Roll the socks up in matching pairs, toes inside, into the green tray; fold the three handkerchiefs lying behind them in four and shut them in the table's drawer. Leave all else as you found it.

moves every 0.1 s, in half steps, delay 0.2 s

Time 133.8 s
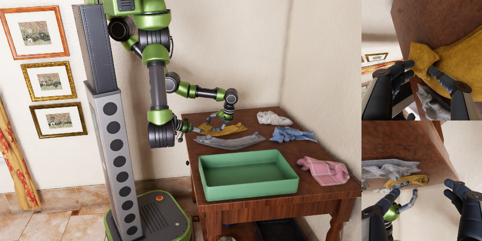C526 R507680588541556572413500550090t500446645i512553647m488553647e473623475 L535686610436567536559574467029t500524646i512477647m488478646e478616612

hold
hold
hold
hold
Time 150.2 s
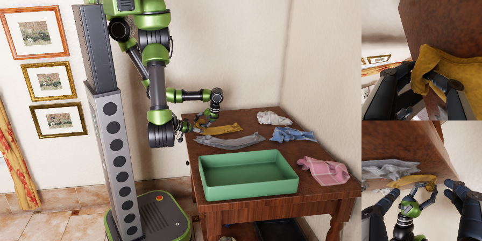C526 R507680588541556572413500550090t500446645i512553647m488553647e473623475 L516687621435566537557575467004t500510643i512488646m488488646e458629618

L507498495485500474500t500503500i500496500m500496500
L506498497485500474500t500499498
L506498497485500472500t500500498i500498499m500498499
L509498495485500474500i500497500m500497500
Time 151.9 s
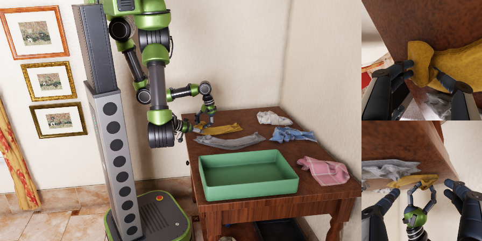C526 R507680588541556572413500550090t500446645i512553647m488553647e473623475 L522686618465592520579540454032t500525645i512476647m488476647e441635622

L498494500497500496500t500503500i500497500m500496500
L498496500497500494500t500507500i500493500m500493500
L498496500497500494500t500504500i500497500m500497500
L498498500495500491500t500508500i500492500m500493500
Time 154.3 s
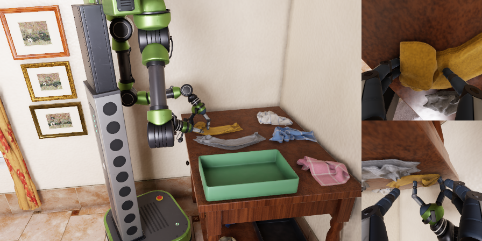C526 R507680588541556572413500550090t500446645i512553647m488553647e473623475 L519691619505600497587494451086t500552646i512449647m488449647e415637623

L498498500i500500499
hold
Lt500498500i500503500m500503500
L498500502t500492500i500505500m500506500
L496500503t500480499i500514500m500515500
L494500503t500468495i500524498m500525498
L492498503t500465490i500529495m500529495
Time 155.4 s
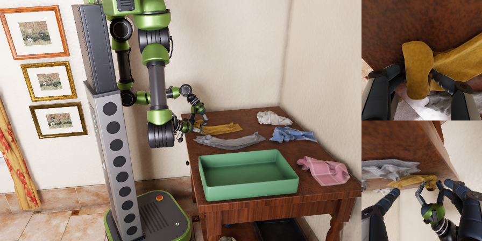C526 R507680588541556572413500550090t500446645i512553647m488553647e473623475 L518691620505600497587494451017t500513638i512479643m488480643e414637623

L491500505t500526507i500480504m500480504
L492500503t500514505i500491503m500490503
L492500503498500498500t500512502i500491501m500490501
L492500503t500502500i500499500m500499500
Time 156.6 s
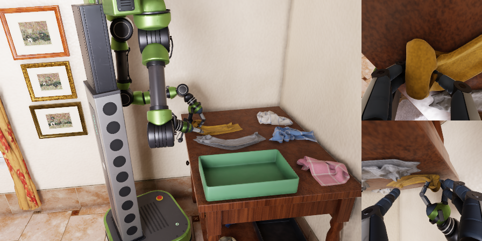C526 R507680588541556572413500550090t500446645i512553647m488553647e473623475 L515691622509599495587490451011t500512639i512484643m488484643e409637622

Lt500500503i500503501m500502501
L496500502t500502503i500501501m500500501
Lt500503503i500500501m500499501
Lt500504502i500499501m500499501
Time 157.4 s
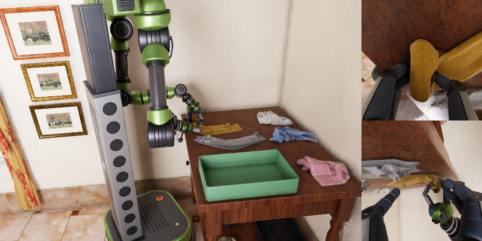C526 R507680588541556572413500550090t500446645i512553647m488553647e473623475 L513691623511599494586487451009t500513644i512487645m488487645e407636621

Lt500502501m500499501
hold
L500498500
L502498498t500502500i500498500m500498500
L504498497500500502500t500504501i500496501m500496501
L506498497502500504500t500505501i500496501
L506498497503500506500t500505500i500495500m500495500
L506498497503500506500t500504500i500496500
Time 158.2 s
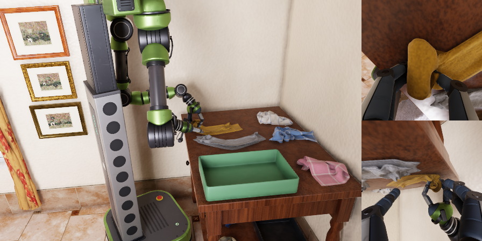C526 R507680588541556572413500550090t500446645i512553647m488553647e473623475 L514691622511599494586488451017t500517645i512483646m488483647e407636622

L507498495503500506500t500505500i500495500m500494500
L507500495m500496500
L507500495502500504500t500506500i500494500m500494500
L506500497t500504500i500496500
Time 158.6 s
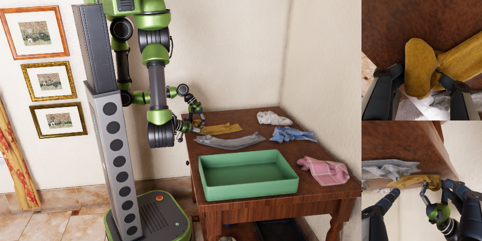C526 R507680588541556572413500550090t500446645i512553647m488553647e473623475 L515691622507600496587492451028t500523645i512478646m488478647e410637622

L506498497502500502500t500506500i500494500m500494500
L507498495502500502500t500504500m500496500
L507500495t500506500i500494500m500495500
L505500495t500504500i500496500m500496500
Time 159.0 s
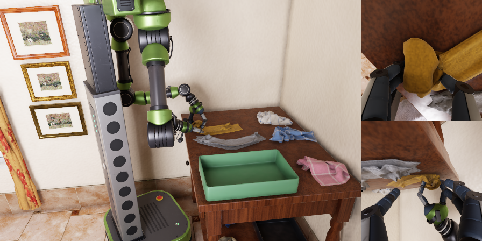C526 R507680588541556572413500550090t500446645i512553647m488553647e473623475 L516691621505600497587494451039t500529646i512473647m488472647e412637623

L504500497502500502500t500505500i500495500m500494500
L506498497t500504500i500496500m500496500
L506498497t500506500i500494500m500494500
L506498497
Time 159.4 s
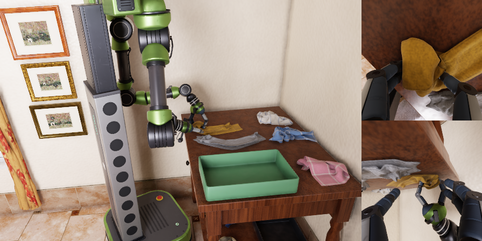C526 R507680588541556572413500550090t500446645i512553647m488553647e473623475 L517691620504600497587495451050t500534646i512467647m488467647e413637623

L504500497i500497500
hold
hold
hold
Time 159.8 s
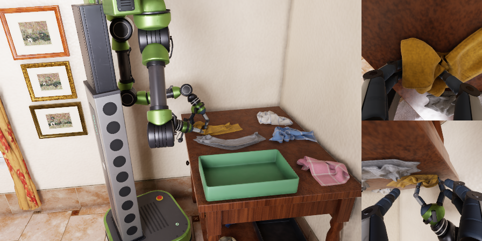C526 R507680588541556572413500550090t500446645i512553647m488553647e473623475 L518691620504600498587496451059t500538645i512463647m488463647e415637623

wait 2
L500498500t500501500i500499500
L500496502495500491500t500502500i500497500m500498500
L502492502490500483500t500504500i500496500m500496500
L500490502485502474500t500504500i500496500m500495500
L502486500482502468500t500504500i500497500
L500484500482500466500t500505500i500496500m500496500
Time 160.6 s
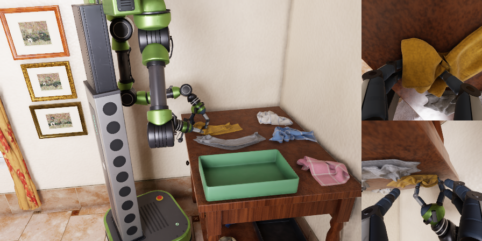C526 R507680588541556572413500550090t500446645i512553647m488553647e473623475 L519691620507600496587492451062t500540645i512461647m488461647e414637623

L500480500482500466500i500496500m500496500
L502476500483498472500t500505500i500495500m500495500
L506472497487500476500i500496500
L511470495t500505500i500495500m500495500
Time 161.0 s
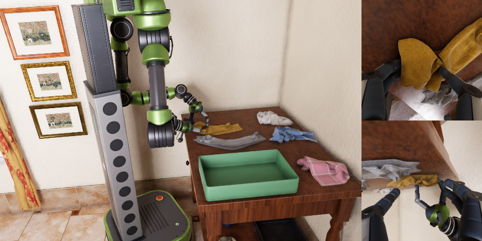C526 R507680588541556572413500550090t500446645i512553647m488553647e473623475 L519688620524596486583473452072t500545645i512456647m488456647e407636621

L515472490i500496500
L520472488t500503500i500496500m500497500
L524474487500500502500m500498500
L526476485503500506500
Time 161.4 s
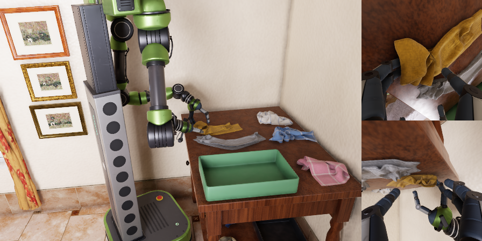C526 R507680588541556572413500550090t500446645i512553647m488553647e473623475 L521684619533592481580462454082t500550646i512451647m488451647e404636620

L528480483505500509500
L530486482507500511500
L532490482505500511500
L524494487
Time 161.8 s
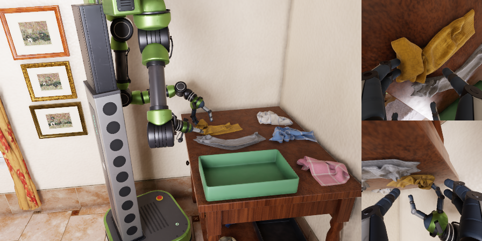C526 R507680588541556572413500550090t500446645i512553647m488553647e473623475 L525680617531593482581464454085t500552646i512449647m488449647e408636622

L513496492502500504500
hold
hold
hold
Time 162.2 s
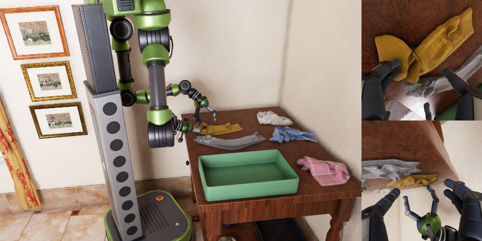C526 R507680588541556572413500550090t500446645i512553647m488553647e473623475 L529679614527595484583469453085t500552646i512449647m488449647e414637623

L509498495502498500500
L517498490504498502500
L528500483
L530502482503500504500
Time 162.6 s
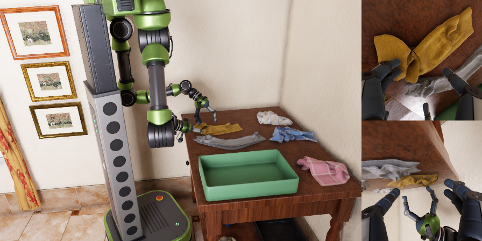C526 R507680588541556572413500550090t500446645i512553647m488553647e473623475 L530679614526595485583470453085t500552646i512449647m488449647e414637623

L533502480
L532504482
L532502482
L530502482
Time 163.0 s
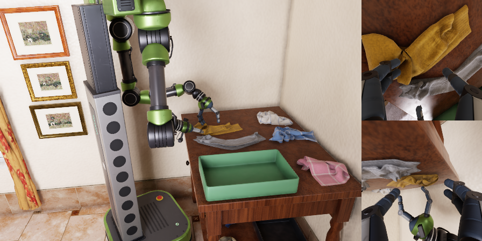C526 R507680588541556572413500550090t500446645i512553647m488553647e473623475 L535680611524596487584472453085t500552646i512449647m488449647e420637623

L522500487
hold
hold
hold
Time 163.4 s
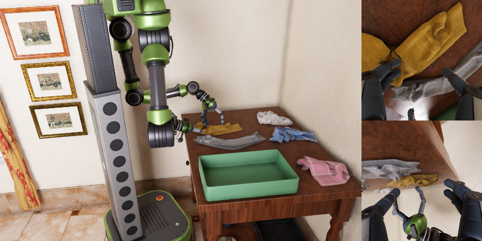C526 R507680588541556572413500550090t500446645i512553647m488553647e473623475 L539680609524596487584473452085t500552646i512449647m488449647e425637624

hold
L507498505t500496500i500504500m500504500
L517498512500500502500t500495500i500505500
L530498520t500495500m500505500
L539500525502500504500t500495500i500505500m500505500
L547500528t500497500i500502500m500502500
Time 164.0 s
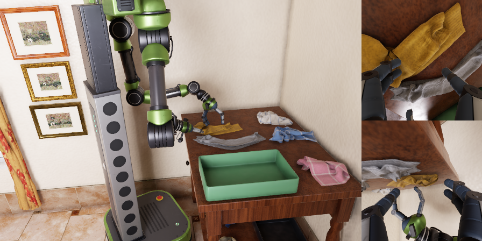C526 R507680588541556572413500550090t500446645i512553647m488553647e473623475 L541680609524596487584472452080t500549646i512452647m488452647e426637624

L551500528502500504500t500488499i500509500m500509500
L553500529t500495500i500505500m500505500
L555502527502500502500t500495500i500505500m500505500
L555508525i500501500m500501500
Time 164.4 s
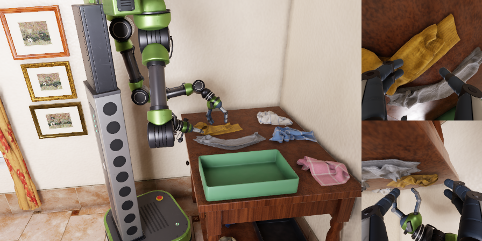C526 R507680588541556572413500550090t500446645i512553647m488553647e473623475 L547680613522597487584475452069t500543645i512456647m488456647e434636624

L556512523t500489498i500508499m500508499
L546520518t500497500i500503500m500503500
L535526514t500498500i500505500m500505500
L521532509t500492499i500507499m500507499
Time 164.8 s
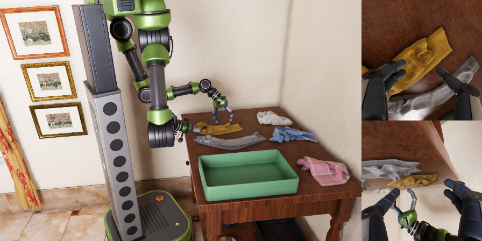C526 R507680588541556572413500550090t500446645i512553647m488553647e473623475 L556682617521597488584476452058t500536645i512462647m488462647e444634625

L509534505t500482496i500514498m500514498
L504524502t500502500i500501500m500501500
Lt500508502m500496501
hold
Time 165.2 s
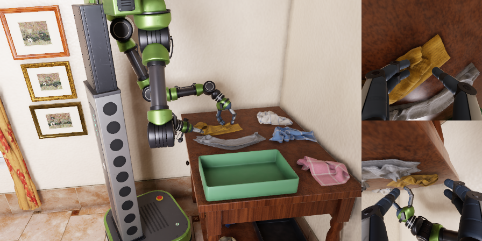C526 R507680588541556572413500550090t500446645i512553647m488553647e473623475 L561686618521597488584476452038t500526644i512471646m488471646e448633626

hold
L498500500m500499500
hold
hold
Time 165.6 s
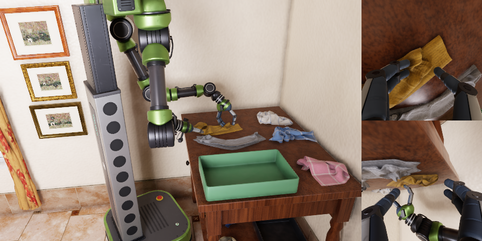C526 R507680588541556572413500550090t500446645i512553647m488553647e473623475 L561688619521597488584476452049t500534646i512468646m488467647e449633626

L502500500
L506500499
L512498497
L517498496
L519498496
L521498496
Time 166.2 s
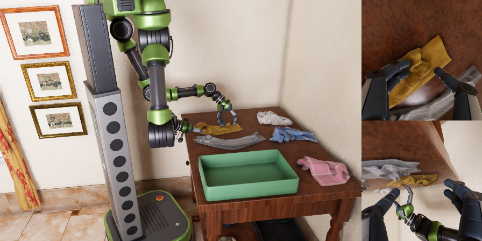C526 R507680588541556572413500550090t500446645i512553647m488553647e473623475 L562688618521597488584476452049t500534646i512468646m488467647e450632626

L523498497
L523498495
L521500494
L523498495
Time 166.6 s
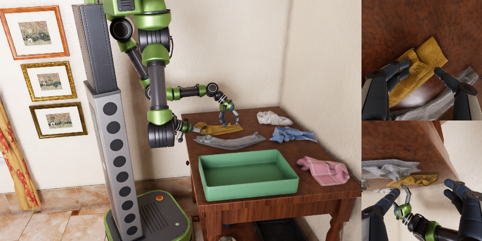C526 R507680588541556572413500550090t500446645i512553647m488553647e473623475 L566688618521597488584476452049t500534646i512468646m488467647e453631626

L521498494
L521498496
L519498496
L514500498
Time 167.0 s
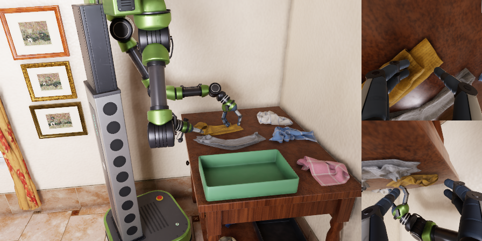C526 R507680588541556572413500550090t500446645i512553647m488553647e473623475 L569688617521597488584476452049t500534646i512468646m488467647e457630626

hold
hold
hold
hold
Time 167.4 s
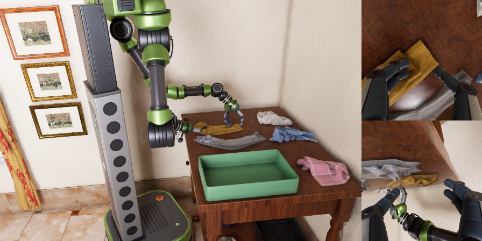C526 R507680588541556572413500550090t500446645i512553647m488553647e473623475 L572688616521597488584476452049t500534646i512468646m488467647e460628626

L498498500
hold
hold
L498496500
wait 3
L498500502
L498502502
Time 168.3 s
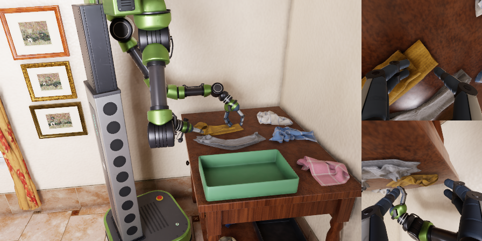C526 R507680588541556572413500550090t500446645i512553647m488553647e473623475 L572688616521597488584476452049t500534646i512468646m488467647e460628626

L504504500
L508502499
L512500497
L513500495
L515498496
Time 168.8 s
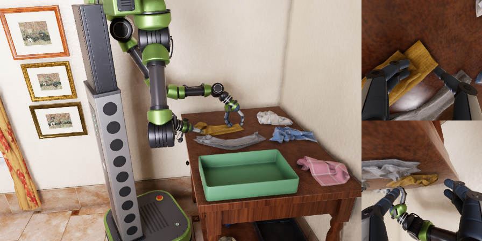C526 R507680588541556572413500550090t500446645i512553647m488553647e473623475 L573689616521597488584476452049t500534646i512468646m488467647e461628626

L514498498
L514498498
L514498498
hold
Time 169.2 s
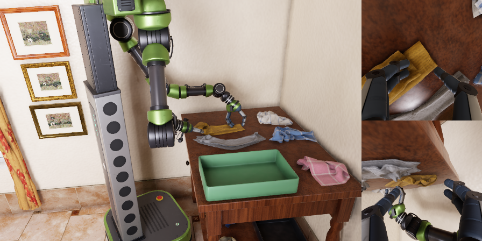C526 R507680588541556572413500550090t500446645i512553647m488553647e473623475 L575689616521597488584476452049t500534646i512468646m488467647e463627626

hold
hold
hold
hold
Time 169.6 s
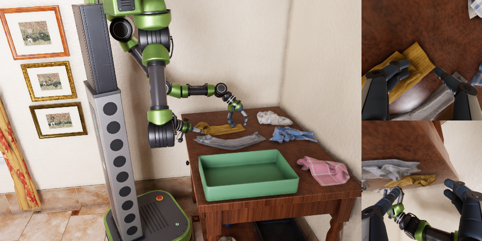C526 R507680588541556572413500550090t500446645i512553647m488553647e473623475 L577689615521597488584476452049t500534646i512468646m488467647e466625626

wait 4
L494482501500498500500t500499500
L485466504t500493498i500505499m500505499
L475448507t500497500i500502500m500503500
L463440510t500493498i500505499m500506499
L450452512t500499501i500502501m500502501
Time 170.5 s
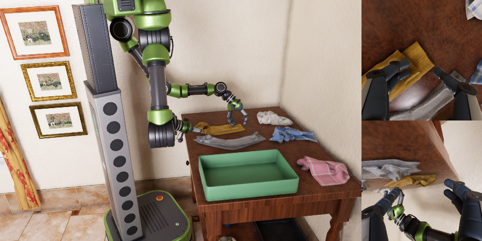C526 R507680588541556572413500550090t500446645i512553647m488553647e473623475 L577686616521597488585476453044t500530645i512470646m488469646e465626626

L438468515t500493498i500505499m500505499
L424486515t500502501i500500501m500500501
L413494516t500502501
L404498514500500498500
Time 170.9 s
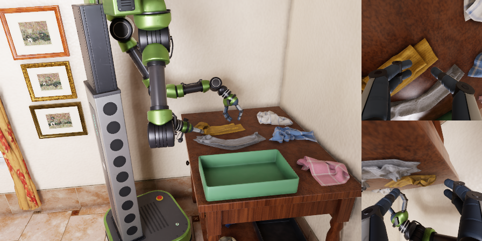C526 R507680588541556572413500550090t500446645i512553647m488553647e473623475 L569679617521597488585476453035t500526644i512473646m488473646e458629626

L397498516
L389498515
L387498514
L384500512498502500500
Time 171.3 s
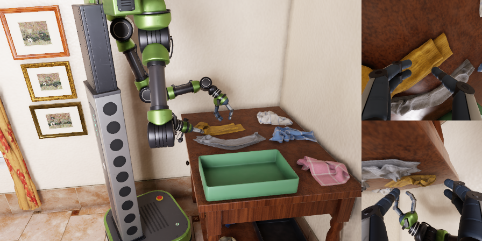C526 R507680588541556572413500550090t500446645i512553647m488553647e473623475 L555679620522597488585475453040t500529646i512472647m488472647e444634626

L384500512
L384500510
L386500508t500499500i500501500m500501500
L395502505
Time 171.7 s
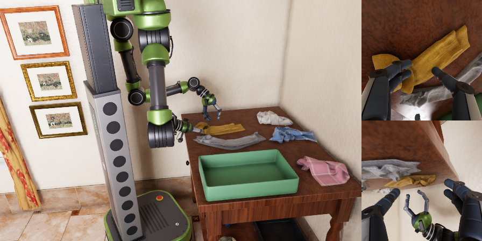C526 R507680588541556572413500550090t500446645i512553647m488553647e473623475 L537679622523597488584474453040t500529646i512472647m488472647e427637624

L405506504
L421512502i500501500
L439514503
L462512501
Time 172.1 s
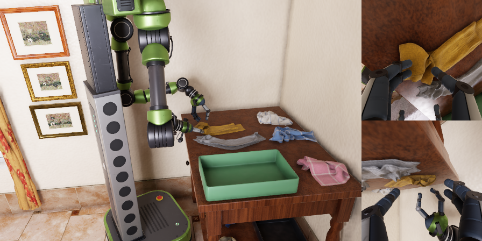C526 R507680588541556572413500550090t500446645i512553647m488553647e473623475 L521679623523597487584474453038t500528646i512473647m488473647e411637622

hold
hold
hold
L498500500
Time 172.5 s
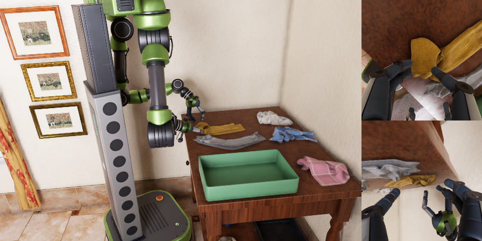C526 R507680588541556572413500550090t500446645i512553647m488553647e473623475 L515681623522597487584474452038t500528646i512473647m488473647e404636620

hold
L498504502500500498500t500495500i500504500m500505500
L497522510497500494500t500495499i500503499m500504499
L494542519494500487500t500487496i500510497m500511497
L494550519492500485500t500497499i500502499m500503499
L494544513494498487500t500492498i500506499m500506499
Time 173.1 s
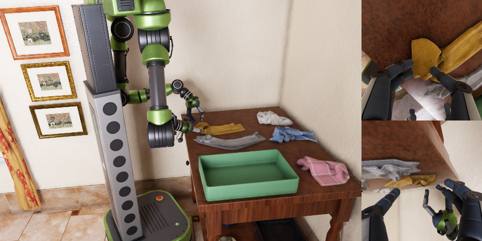C526 R507680588541556572413500550090t500446645i512553647m488553647e473623475 L515683624524596487584473453031t500524645i512476646m488476646e403636620

L497532506t500504502i500499502m500498502
L498522502498500498500t500499500i500501500m500501500
L500512500498500496500t500503502i500500501m500500501
L502506498497500494500t500494499i500504499m500505499
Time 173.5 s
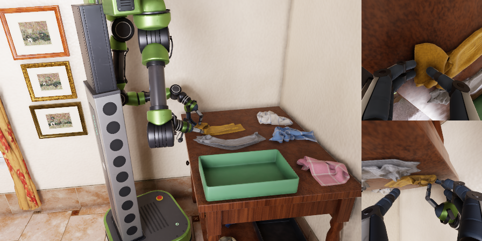C526 R507680588541556572413500550090t500446645i512553647m488553647e473623475 L515689626530594484582466454022t500519644i512480646m488480646e401635618

L504502498493500489500t500484494i500512496m500513496
L502502498492500487500t500473486i500521492m500522491
L502502498490500485500t500475485i500521491m500521490
L502502498490500483500t500483491i500515494m500516493
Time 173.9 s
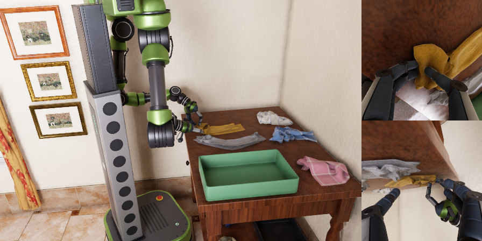C526 R507680588541556572413500550090t500446645i512553647m488553647e473623475 L515690625533593482581462455005t500510642i512487644m488488644e401635617

L502500498t500487495i500512496m500513495
Lt500489496i500511497m500512496
Lt500490496i500510496m500511496
Lt500488495i500512496m500513495
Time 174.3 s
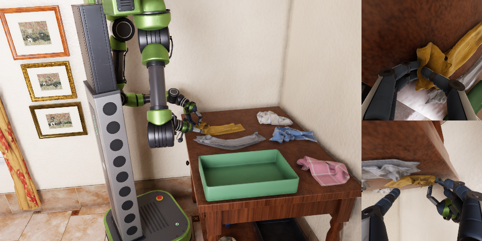C526 R507680588541556572413500550090t500446645i512553647m488553647e473623475 L516691625540589477578454457000t500506640i512490644m488489644e400635616

Lt500481490i500518492m500519492
Lt500480488i500519491m500520490
Lt500480488i500520491m500521490
Lt500479488
hold
hold
Li500520490
Lt500479487
Lm500521489
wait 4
L500500500
hold
hold
L500496500503500506500
L502492498508500513500
L502486498513500524500
